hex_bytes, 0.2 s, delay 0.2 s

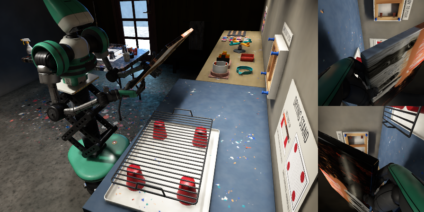R -125 442 1005, 54 -48 69, 83 43 -35, 11, tips 16 35 123, 21 63 126, 5 59 125, -12 55 121, -27 57 109. L -50 445 1184, -11 -49 -87, -83 -44 35, 11, tips 17 -37 124, 22 -65 125, 4 -61 125, -13 -57 121, -27 -59 109. Base. Camera 1480, -3 52 85, 100 5 0

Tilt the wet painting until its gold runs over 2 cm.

800800800800800800FEF800800800800800800800800800800800800800800800800800800800800800FEA80080080080080080080080080080080080080080080089A4F5810
